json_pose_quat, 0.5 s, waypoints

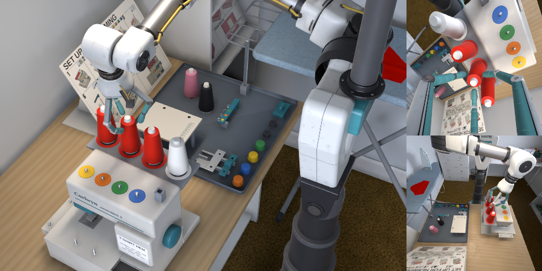R 516 54 1120, 3 -21 -98, 89 45 -7, 48, tips 0 -31 199, 26 15 199, -27 16 199. Base. Camera -170 965 2243, 32 -61 -72, -89 -46 0
{"arm": {"position": [0.516, 0.054, 1.120], "rotation": [0.066, 0.520, 0.848, -0.083], "gripper": 0.048, "thumb": [0.000, -0.031, 0.199], "index": [0.026, 0.015, 0.199], "middle": [-0.027, 0.016, 0.199]}, "base": [0.000, 0.000, 0.000]}

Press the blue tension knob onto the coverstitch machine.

{"arm": {"position": [0.515, 0.054, 1.145], "gripper": 0.049, "thumb": [0.000, -0.030, 0.199], "middle": [-0.027, 0.016, 0.200]}}
